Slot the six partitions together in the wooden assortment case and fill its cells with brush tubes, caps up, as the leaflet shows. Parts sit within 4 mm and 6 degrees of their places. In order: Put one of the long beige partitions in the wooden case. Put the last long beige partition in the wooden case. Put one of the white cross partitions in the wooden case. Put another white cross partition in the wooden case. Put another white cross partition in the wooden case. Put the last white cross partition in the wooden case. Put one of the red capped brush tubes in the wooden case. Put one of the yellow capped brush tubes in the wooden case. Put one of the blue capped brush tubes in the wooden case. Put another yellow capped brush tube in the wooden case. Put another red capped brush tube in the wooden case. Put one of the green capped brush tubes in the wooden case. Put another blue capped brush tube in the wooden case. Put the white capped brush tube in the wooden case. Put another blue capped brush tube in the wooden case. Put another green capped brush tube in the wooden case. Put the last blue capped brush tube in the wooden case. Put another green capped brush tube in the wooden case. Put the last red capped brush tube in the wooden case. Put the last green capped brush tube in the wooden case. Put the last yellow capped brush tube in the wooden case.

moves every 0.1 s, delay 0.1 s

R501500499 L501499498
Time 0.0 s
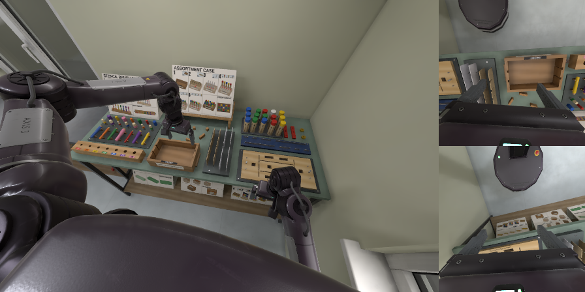C553 R548658296500600500405500530110e553626208 L454645365500600500405500530110e408549314 E518553

B501500502
B503500509
R500499499 B505500518
B508500527
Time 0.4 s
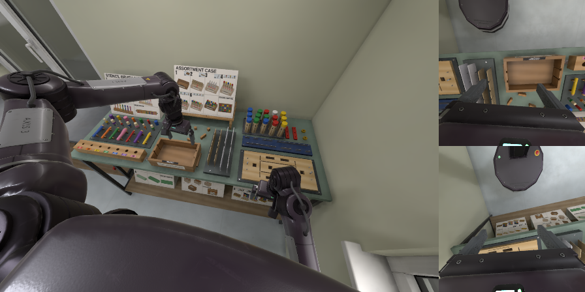C553 R548658297500600500405500530110e553626209 L454645365500600500405500530110e407549315 E518553

B511500535
B513500542
B515500550
B517501557
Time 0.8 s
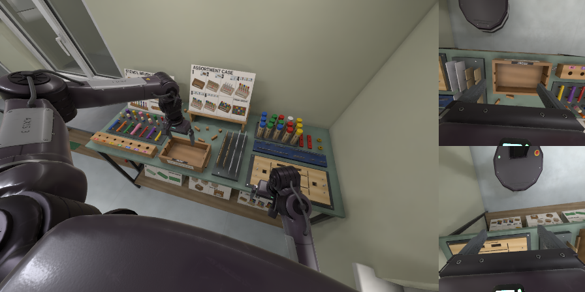C553 R548658297500600500405500530110e553626209 L454645365500600500405500530110e408549314 E518553

B519501562
B520501567
L500499499 B522501572
B523501576
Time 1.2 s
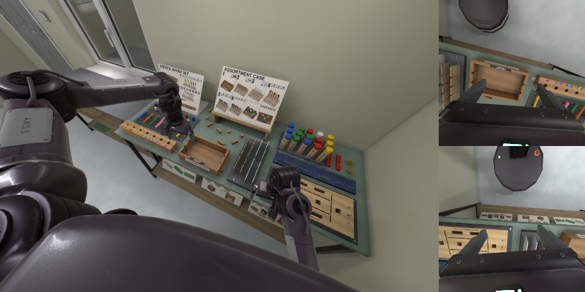C553 R548657296500600500405500530110e553626209 L454645365500600500405500530110e407549314 E518553

B523501578
B523501579
B524501580
B524501579
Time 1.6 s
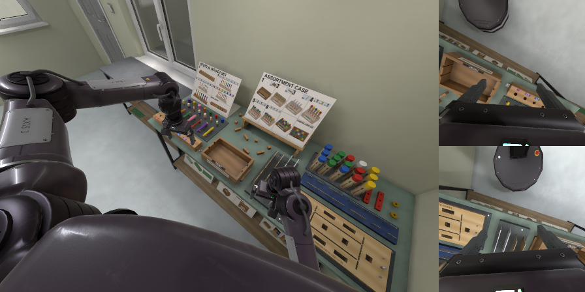C553 R548657296500600500405500530110e553626209 L454645365500600500405500530110e407549314 E518553

B524501578
B523501576
B522501572
B520501567
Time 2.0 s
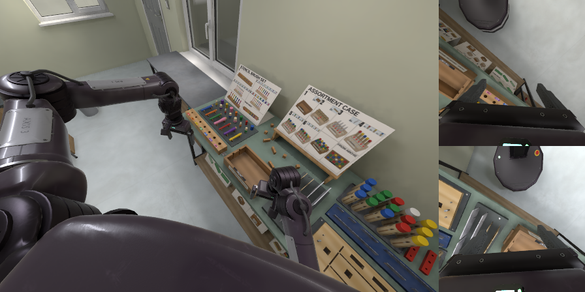C553 R548658296500600500405500530110e552626206 L454645365500600500405500530110e410549315 E518553

B518501563
B517500557
B515500550
B513500543
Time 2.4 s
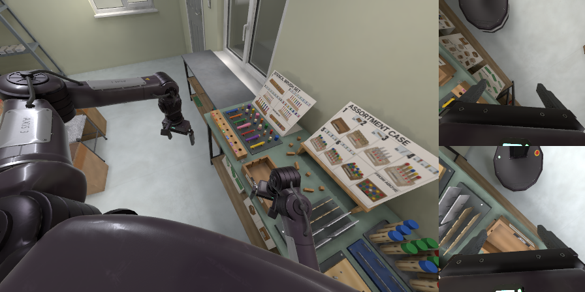C553 R548657296500600500405500530110e553626206 L454645365500600500405500530110e409549315 E518553

B511500535
B508500527
B505500518
B503500509
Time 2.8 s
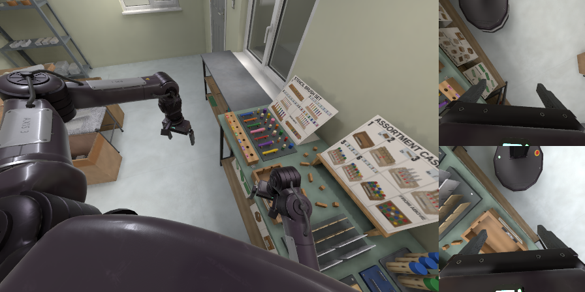C553 R548657296500600500405500530110e553626208 L454645365500600500405500530110e408548313 E518553

hold
hold
hold
hold
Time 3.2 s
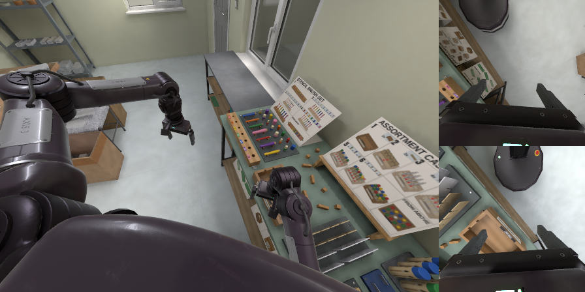C553 R548657296500600500405500530110e553626209 L454645365500600500405500530110e408549314 E518553

hold
E498500
E483500
E456501
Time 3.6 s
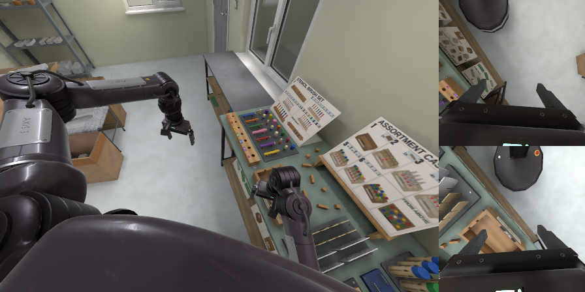C553 R547657297500600500404500529110e554626210 L452645364500600500404500529110e406549312 E517553

E422502
E391503
E370503
E362503
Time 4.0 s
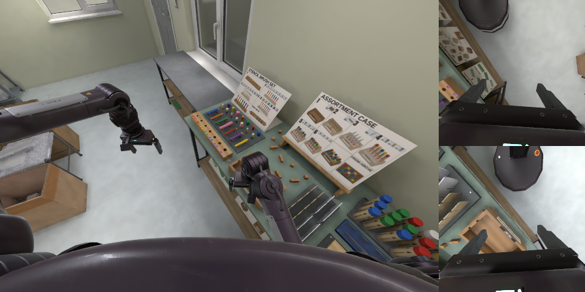C554 R516657310500600500401500488110e558625233 L402645333500600500401500488110e381548267 E493554

E368503
E388503
E418502
hold
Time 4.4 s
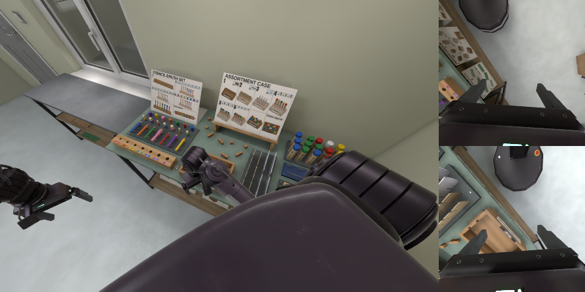C554 R475657308500600500420500440110e549625261 L364645271500600500420500440110e379548203 E463554

hold
hold
hold
hold
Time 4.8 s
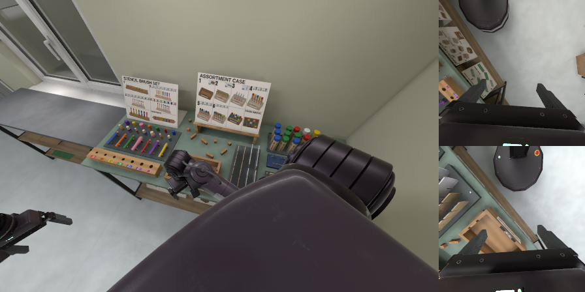C554 R469657306500600500425500434110e547625265 L362645261500600500425500434110e381548195 E459554

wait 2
R502500501
R505503506501503500500
R512509517502509500500e504500501
R522517531504516500500e508499500
R533523543506523500500e513499501
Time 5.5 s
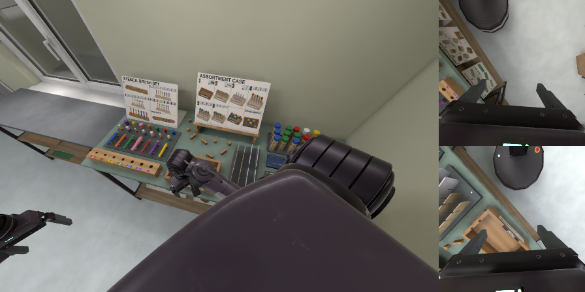C554 R473660311501600502419502442110e549625265 L362645261500600500425500434110e381548195 E459554

R545525552508528501500e518498502
R555525557509530502500e521497502
R562521558510531502500e522496503
R565516555511530502500e521495504
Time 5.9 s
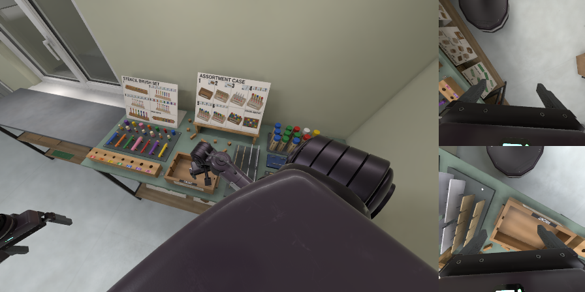C554 R490670331502599512403505476110e556624264 L362645261500600500425500434110e381548194 E459554

R563511548511527502500e520495504
R555506539510522502500e518495504
R542502528508515502500e514496504
R525500515505509501500e508497504
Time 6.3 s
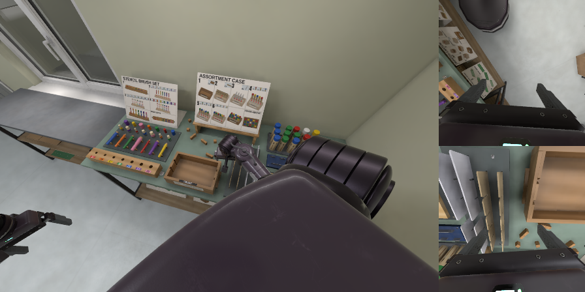C554 R518676354507596526402501520110e565622265 L362644260500600500425500434110e381548194 E459554

R511499505502504500500e504499504
R503499501
hold
hold
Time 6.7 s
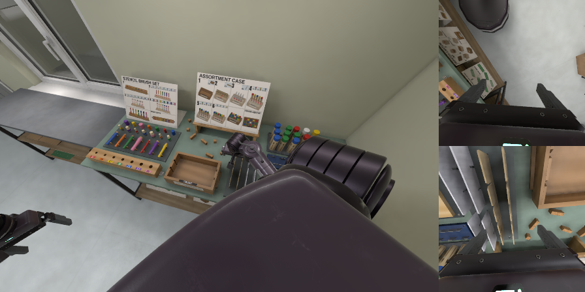C554 R522676357508596529403500525110e566621265 L362644261500600500425500434110e381548195 E459554

hold
hold
R502499499
hold
hold
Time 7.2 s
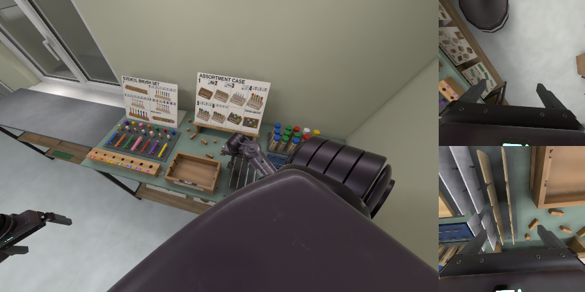C554 R522675357508595529403500525110e566621265 L362644261500600500425500434110e381548194 E459554

hold
R501499499500500500460
R501499499500500500460
R501500499500500500460
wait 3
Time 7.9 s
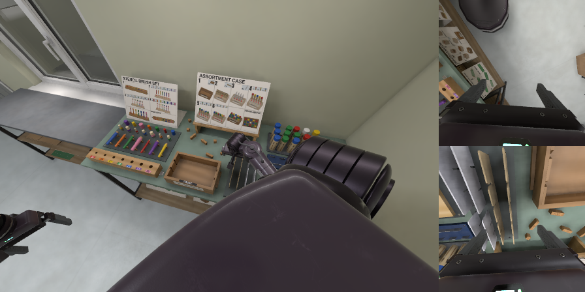C554 R522675357508595529403501525110e566621265 L362644261500600500425500434110e381548194 E459554

hold
R501499500500500500460
R501499500500500500460
R501500499500500501460
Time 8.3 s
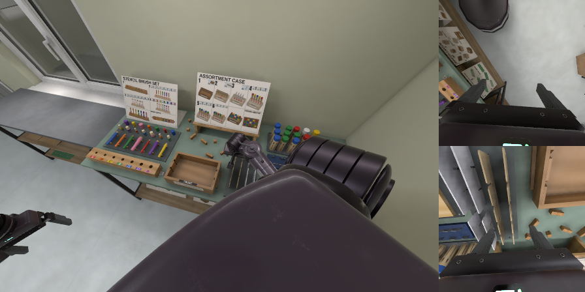C554 R522675357508595529403501525069e566621265 L362644261500600500425500434110e381548194 E459554

R501500499500500501462
hold
hold
hold
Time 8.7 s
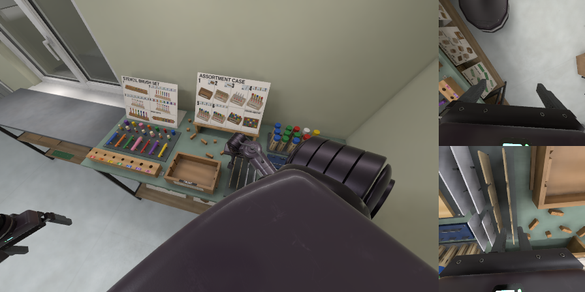C554 R522675357507596528403500525024e566621265 L362644261500600500425500434110e381548194 E459554

R501502499
R501508498
R502517497
R502525496
R502528497
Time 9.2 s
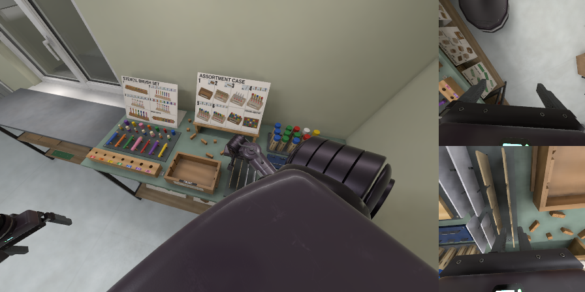C554 R523681356508596528403500525024e569620266 L362644261500600500425500434110e381548195 E459554

R502528498
R501527499
R501525500
R501520499
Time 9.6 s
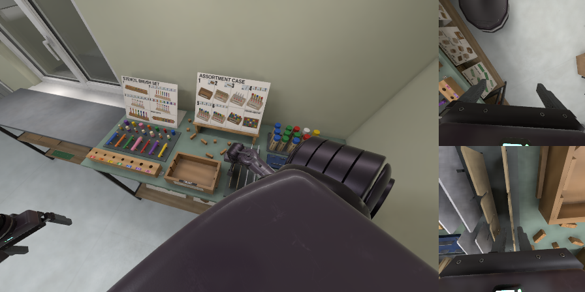C554 R523694356508596528403500525024e572619270 L362644261500600500425500434110e381548194 E459554

R500512499
R500506499
hold
hold
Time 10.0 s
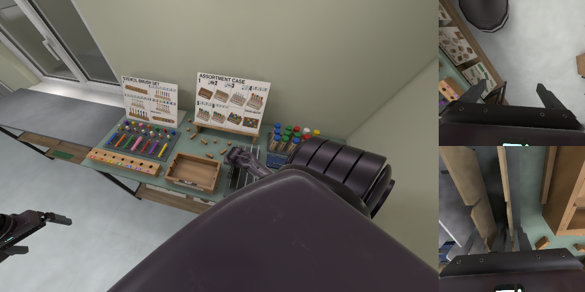C554 R523699355508596528403500525024e572619271 L362644261500600500425500434110e381548194 E459554

R501499500500500500476
hold
hold
hold
hold
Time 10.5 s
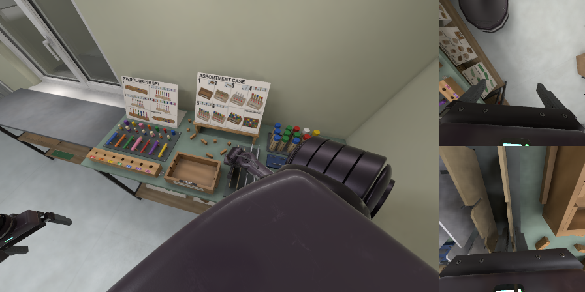C554 R523699356508596528403500525007e572619271 L362644261500600500425500434110e381548194 E459554

hold
hold
hold
R501492499
R501482499
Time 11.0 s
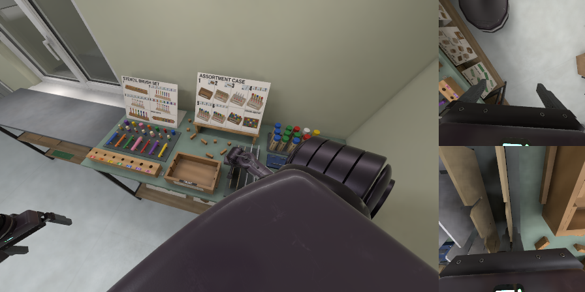C554 R523697355507596529403500525002e572619271 L362644260500600500425500434110e381548194 E459554

R501469499
R501459499
R499454499
R496454499
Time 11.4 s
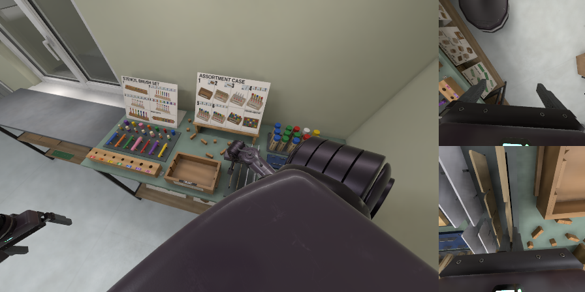C554 R522681355507596529403500525002e569620265 L362644261500600500425500434110e381548194 E459554

R489466497500497500500
R482482496500494500500
R481493496501490500500
R481497496501485500500
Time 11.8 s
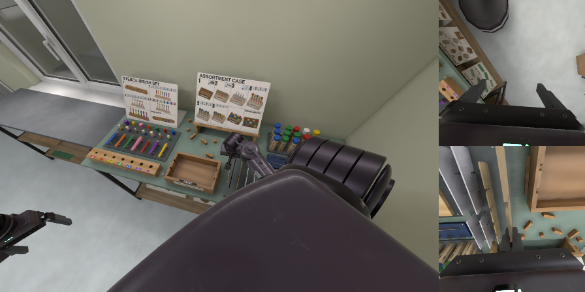C554 R517671354506595529402500519002e565621264 L362645261500600500425500434110e381548195 E459554

R482499496501483501500
R482500496500482501500
R482500496500482501500
R482500496501483501500
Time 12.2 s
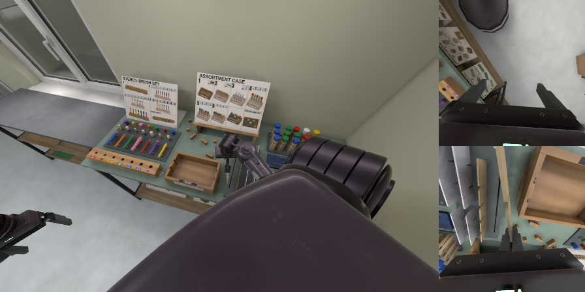C554 R507671352496595530401499489002e563622264 L362644261500600500425500434110e381548194 E459554

R482499497501482501500e494502506
R483499498501482501500e490503507
R483499498500482501500e487504505
R482500497500482500500e486504505
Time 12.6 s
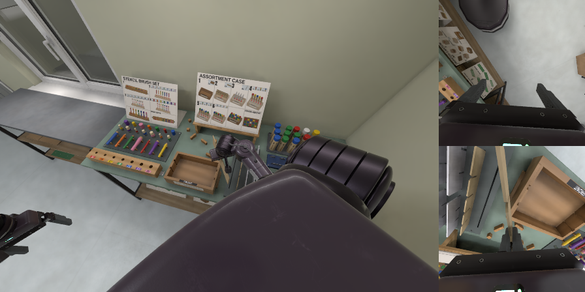C554 R499671351487595529408499462002e560623266 L362645261500600500425500434110e381548194 E459554

R482499497501483500500
R482499497501483501500
R483499498500482501500
R483500499500482501500
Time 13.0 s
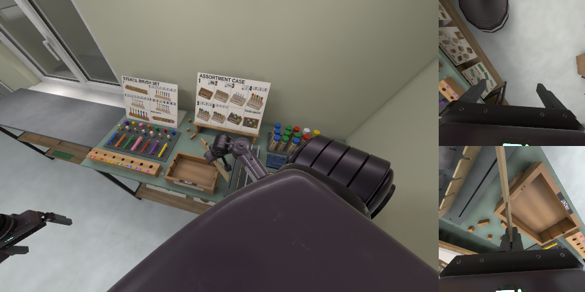C554 R491671350479594525421499438002e554625268 L362645261500600500425500434110e381548194 E459554

R482500499501482500500
R483499499501483500500
R483499500500483501500
R483499500500482501500
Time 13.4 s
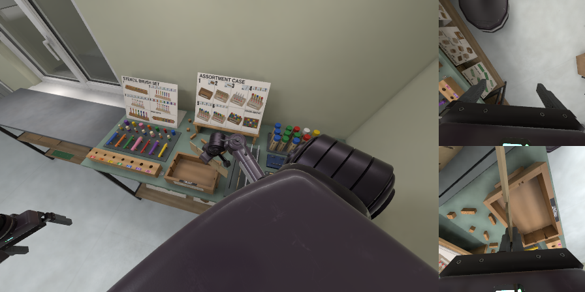C554 R482671350472594519441499419002e546626272 L362645260500600500425500434110e381548194 E459554

R483499500501482500500
R483499500501482500500
R480499501500483501500
R477501502500484501500
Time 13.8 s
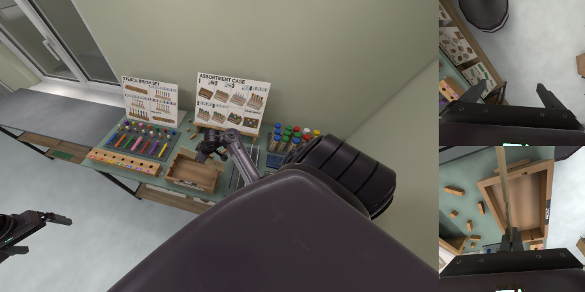C554 R475671350468594513463500407002e541626277 L362645260500600500425500434110e381548194 E459554

R477507503500490500500
R481512503500496500500
R490511502
R498508501
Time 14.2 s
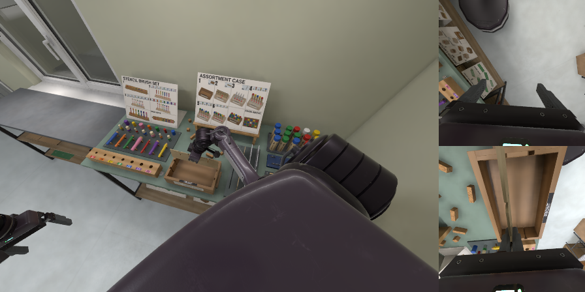C554 R465675351466594508475499403002e538624285 L362645260500600500425500434110e381548194 E459554

R502504499
R502501499
hold
hold
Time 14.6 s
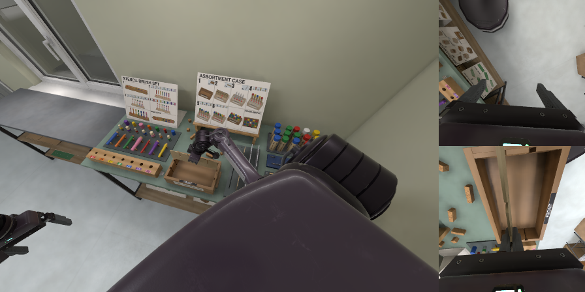C554 R465677351466594508475500403002e540624286 L362645260500600500425500434110e381548194 E459554

hold
R501499500501500500500
R501501500
R500506501
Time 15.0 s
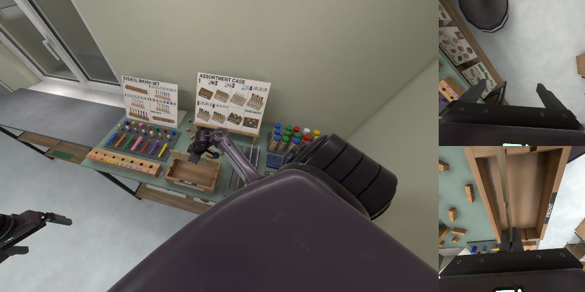C554 R465677351466594509475500403002e541624286 L362645260500600500425500434110e381548194 E459554

R499510502
R500512501
R502512500
R504510499
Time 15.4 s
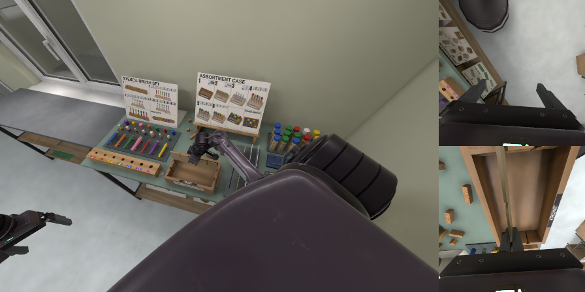C554 R464682352466594509475500403002e542624287 L362645260500600500425500434110e381548194 E459554

R503509499500500500500
R503510499500500499500
R501513500500500498500
R499517500499500497500
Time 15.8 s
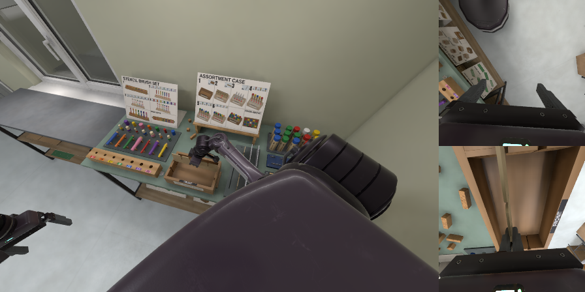C554 R465687352467594509475501403002e544624288 L362645260500600500425500434110e381548194 E459554

R499519500499500497500
R500520500499500497500
R501518500
R502513500
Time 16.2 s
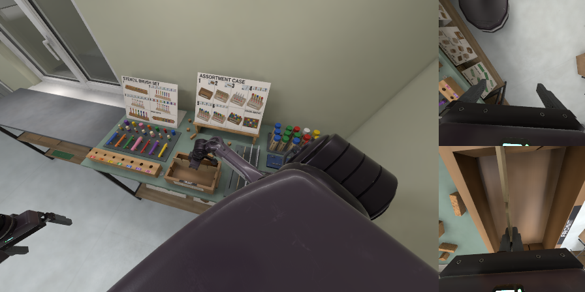C554 R464696352472596507475500403002e543623291 L362645260500600500425500434110e381548194 E459554

R502507499
hold
R501502499
hold
hold
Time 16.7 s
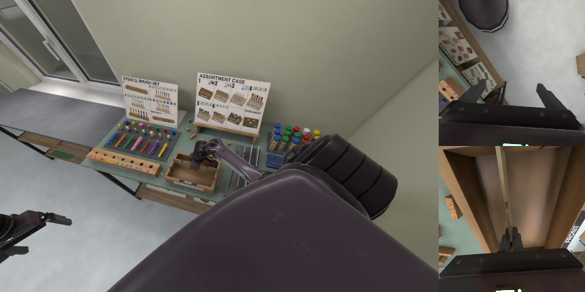C554 R464698352472596508475500403002e543623293 L362645260500600500425500434110e381548194 E459554

R501500500
hold
hold
hold
R501499500
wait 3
R501499500500500500522
hold
hold
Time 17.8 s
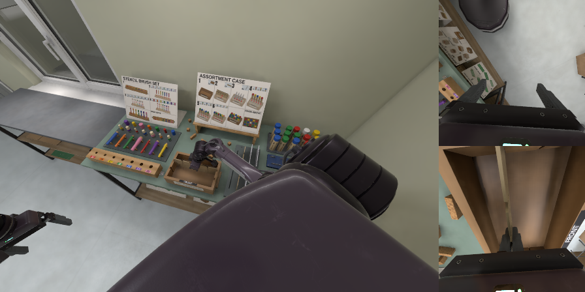C554 R464698352472596507475500403002e543622293 L362645260500600500425500434110e381548194 E459554

hold
hold
hold
hold
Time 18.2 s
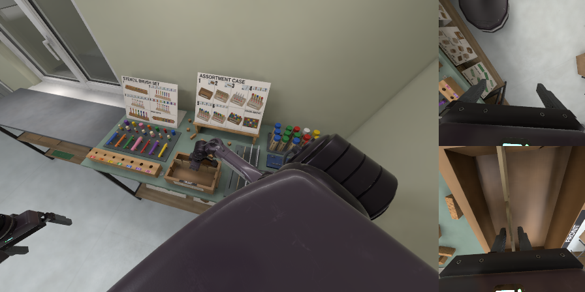C554 R464698352472596507475500403024e543622293 L362645260500600500425500434110e381548194 E459554

hold
R501493499
R501483499
R501470499
R502460499
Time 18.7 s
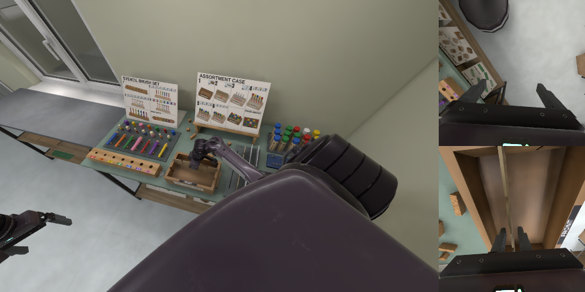C554 R464691352472596508475500403024e543623291 L362645260500600500425500434110e381548194 E459554

R507462501
R513470504500501500500
R522482508500507500500
R530493511500513500500
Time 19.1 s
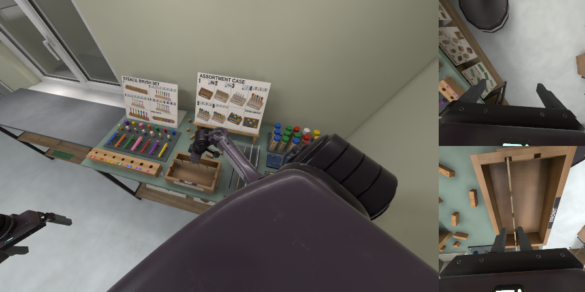C554 R468678354472595509473501404024e540624288 L362645260500600500425500434110e381548194 E459554

R529498510500517500500
R525499508500518500500
R523500506500518500500
R523500505500518500500
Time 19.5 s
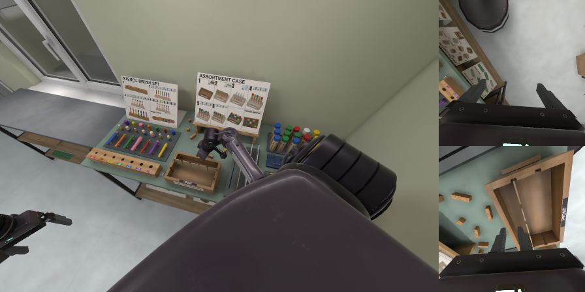C554 R480677358475596515449500414024e543625282 L362645260500600500425500434110e381548194 E459554

R523499505500518500500
R523499504500518500500
R524500503500519500500
R524500502500519500500
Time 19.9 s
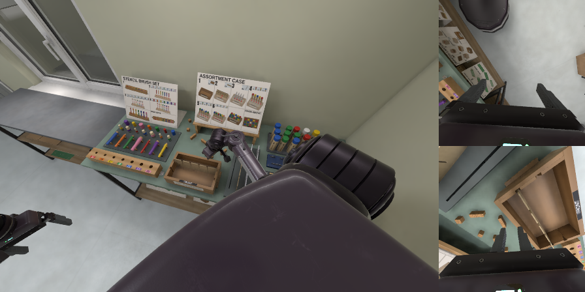C554 R491677360481596522424500435024e550625276 L362645260500600500425500434110e381548194 E459554

R524499501500518500500
R524499501500518500500
R524500500500518500500
R523500499501518500500
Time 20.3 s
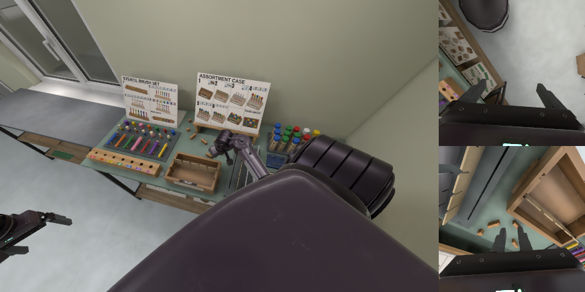C554 R500677361487596526411500455024e553625273 L362645260500600500425500434110e381548194 E459554

R523500498501518500500
R524499497500518500500
R524499496500518500500
R523500495500518500500
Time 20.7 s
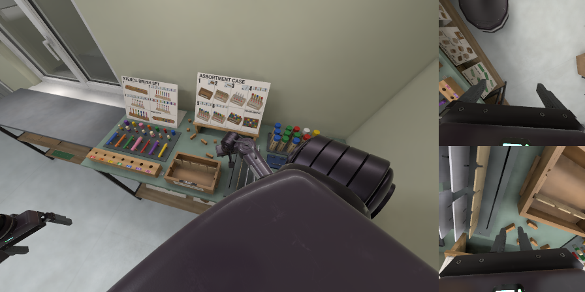C554 R510677360495595529402500482024e559623269 L362645260500600500425500434110e381548194 E459554

R523500495500519500500
R524500494500519500500
R526500492500518500500
R529500490500517500500
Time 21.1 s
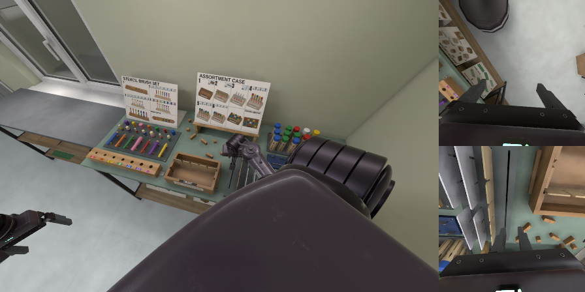C554 R520677358503596529401500511024e564622264 L362645261500600500425500434110e381548194 E459554

R530506488500511500500
R527511489500505500500
R517511493
R507509497
